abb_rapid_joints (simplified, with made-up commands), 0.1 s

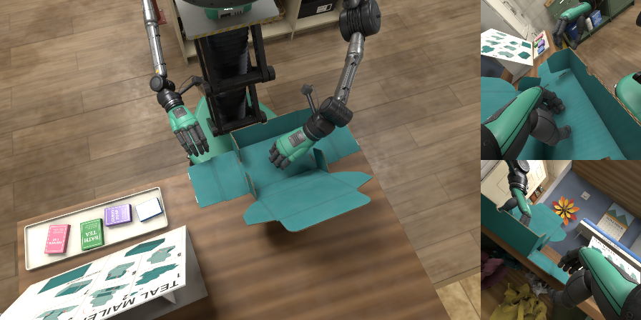R joints -46 -1 6 122 -62 20 62, 331 -194 824, 69 15 -71, 69 15 71, 47, tips 15 16 124, 21 78 125, 4 77 125, -13 78 122, -27 80 110. L joints 33 29 -46 94 66 -69 -46, 431 37 817, 0 1 -100, -10 99 1, 31, tips 15 -23 124, 21 -70 125, 4 -69 125, -12 -71 122, -28 -73 109. Torso joints 304. Base. Camera 700 -198 1598, -35 12 -93, 32 95 1
T_ROB_R: MoveAbsJ [-45.6,-1.2,6.4,122.0,-61.8,20.3,61.8], v10, fine, tool0;
T_ROB_R: g_MoveTo 46.8;
T_ROB_R: Set_thumb [15.4,15.6,124.2];
T_ROB_R: Set_index [20.9,77.6,125.0];
T_ROB_R: Set_middle [3.9,77.2,125.1];
T_ROB_R: Set_ring [-12.7,77.9,122.1];
T_ROB_R: Set_little [-27.1,79.9,109.7];
T_ROB_L: MoveAbsJ [33.3,28.9,-45.9,94.0,65.9,-69.1,-46.3], v10, fine, tool0;
T_ROB_L: g_MoveTo 31.3;
T_ROB_L: Set_thumb [15.1,-23.3,124.2];
T_ROB_L: Set_index [20.9,-70.0,124.9];
T_ROB_L: Set_middle [4.4,-69.4,125.0];
T_ROB_L: Set_ring [-12.4,-71.0,122.0];
T_ROB_L: Set_little [-27.7,-72.9,109.2];
Set_torso [304.4];
Set_base [0.0,0.0,0.0];

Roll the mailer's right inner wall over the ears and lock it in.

T_ROB_R: MoveAbsJ [-45.6,-1.0,6.3,122.1,-61.8,20.2,61.9], v10, fine, tool0;
T_ROB_R: g_MoveTo 46.5;
T_ROB_R: Set_thumb [15.3,15.9,124.1];
T_ROB_R: Set_index [20.9,77.5,125.0];
T_ROB_R: Set_middle [3.9,76.8,125.1];
T_ROB_R: Set_little [-27.2,80.0,109.7];
T_ROB_L: MoveAbsJ [33.8,29.4,-46.0,95.8,65.2,-70.7,-44.2], v80, fine, tool0;
T_ROB_L: g_MoveTo 63.5;
T_ROB_L: Set_thumb [15.1,-7.4,124.2];
T_ROB_L: Set_index [21.9,-99.0,123.9];
T_ROB_L: Set_middle [4.4,-84.4,125.0];
T_ROB_L: Set_ring [-12.4,-83.0,122.0];
T_ROB_L: Set_little [-27.7,-86.9,109.2];
